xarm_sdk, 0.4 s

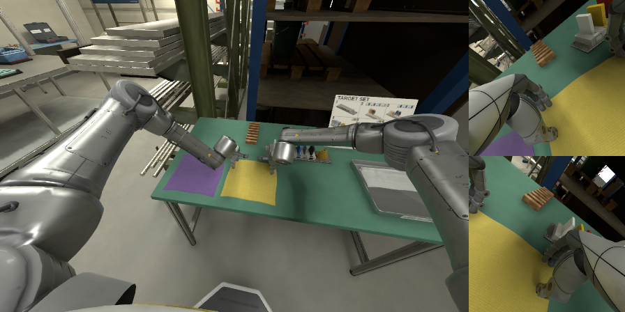R 707 -83 16, 0 0 -100, 100 -3 0, 41, tips 14 22 134, 26 80 135, 7 79 135, -11 43 71. L 713 115 16, 0 0 -100, -100 3 0, 40, tips 14 -22 134, 25 -78 135, 7 -79 135, -11 -44 71. Base. Head 10 44. Camera 136 14 636, 71 13 -70, 18 -98 0
right.set_servo_cartesian([707.1, -82.7, 16.1, -179.9, 0.1, 88.5])
right.set_gripper_position(335)
right.move_thumb(13.9, 22.1, 133.8)
right.move_index(25.7, 79.6, 135.1)
right.move_middle(7.0, 78.9, 134.8)
right.move_ring(-10.9, 43.2, 71.2)
left.set_servo_cartesian([712.7, 115.0, 16.1, -179.9, 0.0, -91.5])
left.set_gripper_position(330)
left.move_thumb(13.9, -22.1, 134.2)
left.move_index(25.3, -78.4, 135.2)
left.move_middle(7.0, -78.7, 135.0)
left.move_ring(-10.7, -43.6, 71.0)
base.move(0.0, 0.0, 0.0)
head.move(10.1, 44.0)

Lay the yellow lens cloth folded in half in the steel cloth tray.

right.set_servo_cartesian([706.5, -82.9, 11.4, -179.4, 0.2, 88.5])
right.set_gripper_position(257)
right.move_thumb(14.9, 26.1, 133.8)
right.move_index(25.6, 72.4, 135.3)
right.move_middle(6.9, 73.7, 135.3)
right.move_ring(-10.9, 43.4, 71.1)
left.set_servo_cartesian([711.7, 115.7, 11.0, -180.4, 0.0, -91.6])
left.set_gripper_position(259)
left.move_thumb(14.9, -27.2, 134.1)
left.move_index(25.7, -73.5, 135.5)
left.move_middle(7.1, -74.5, 135.2)
left.move_ring(-10.7, -43.8, 70.6)
base.move(0.0, 0.2, 0.0)
head.move(10.1, 44.2)
